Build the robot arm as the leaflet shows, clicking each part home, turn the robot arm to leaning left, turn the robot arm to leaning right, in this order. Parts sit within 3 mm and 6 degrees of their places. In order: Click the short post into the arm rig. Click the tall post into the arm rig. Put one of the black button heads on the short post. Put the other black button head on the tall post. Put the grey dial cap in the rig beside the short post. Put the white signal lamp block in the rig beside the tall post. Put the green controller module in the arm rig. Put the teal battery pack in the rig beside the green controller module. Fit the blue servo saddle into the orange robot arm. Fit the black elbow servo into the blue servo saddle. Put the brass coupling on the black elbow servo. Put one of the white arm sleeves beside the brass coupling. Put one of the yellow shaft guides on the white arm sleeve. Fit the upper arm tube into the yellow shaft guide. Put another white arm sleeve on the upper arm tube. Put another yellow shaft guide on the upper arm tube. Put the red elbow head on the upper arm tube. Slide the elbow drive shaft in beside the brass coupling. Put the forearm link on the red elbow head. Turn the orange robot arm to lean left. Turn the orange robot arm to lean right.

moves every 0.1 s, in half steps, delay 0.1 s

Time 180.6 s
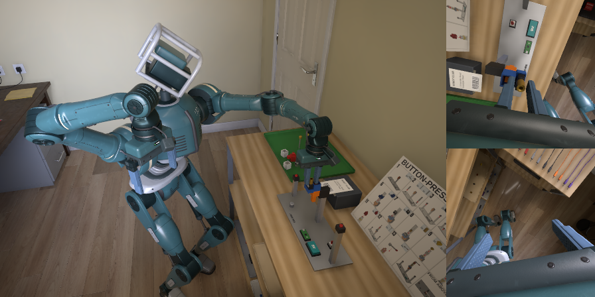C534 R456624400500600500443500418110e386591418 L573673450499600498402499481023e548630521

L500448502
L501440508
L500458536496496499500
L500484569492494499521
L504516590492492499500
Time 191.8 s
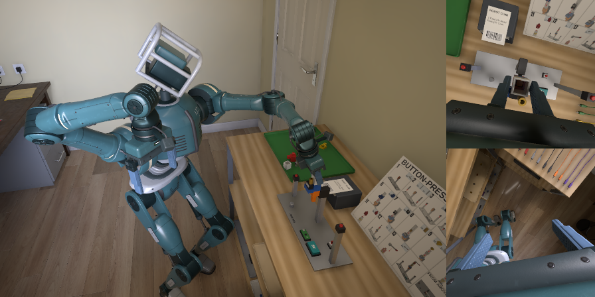C534 R456624400500600500443500418110e386591418 L580673453534594506519499402036e550631523

L496492499
L490476498
L484458497
L478444496
L482452497
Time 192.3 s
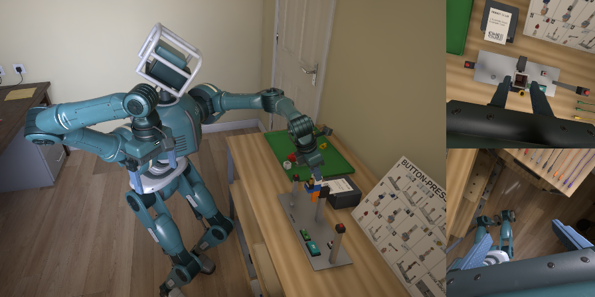C534 R456624400500600500443500418110e386591418 L576665453534594506519500402036e548627522

L492476499
hold
hold
hold
R500498500 L500502500
R500492500e500490500 Le503496505
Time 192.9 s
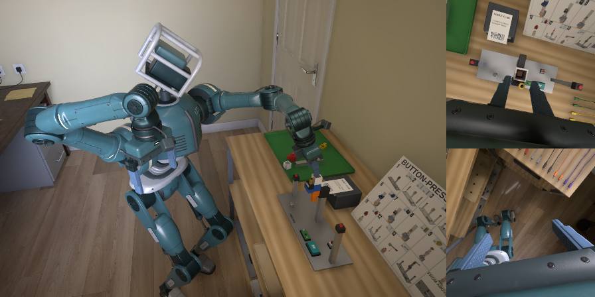C534 R456623400500600500443500418110e386591418 L575662453534594506519500402036e548626522

R500484500e498482500 L500502500e505490505
R500478500e498476500 Le505488505
R500474500e500472500 Le505486505
R500468500e500466500 Le507484505
R500464500e500464500 Le507482505
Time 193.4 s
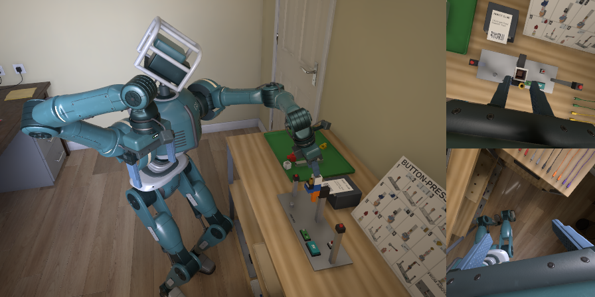C534 R456617400500600500443500418110e386584418 L575662453534594506519500402036e549622523

R500462500e500464500 Le507482505
R500462500e500462500 Le505482505
R500464500e500462500 Le505482505
R500468500e500468498 L500500500e506484503
R500476500e500474498 Le504486503
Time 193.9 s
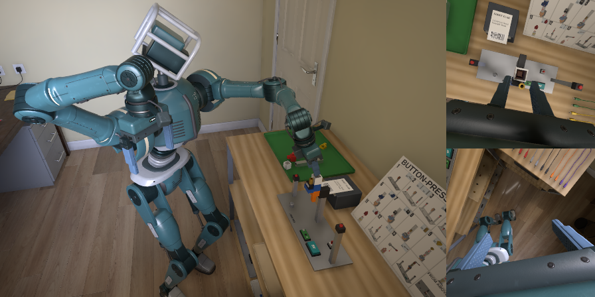C534 R456607400500600500443500418110e386574418 L575662453534594506519500402036e550617524

R500482500e500480500 Le504488503
R500488500e500488500 L500498500
R500494500 L500498500
L500500500498500500500
hold
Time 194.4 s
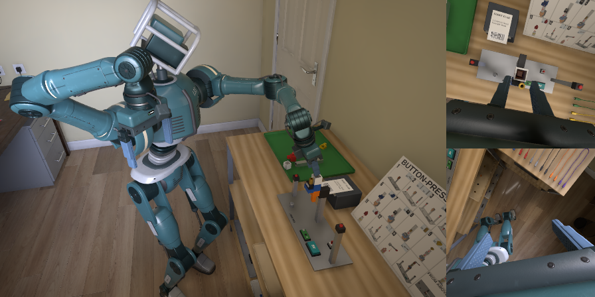C534 R456604400500600500443500418110e386571418 L575662453534594506519500402036e551615524

hold
L502496502
L514492523500498500500
L526486547500496502508
L540480570499494504500
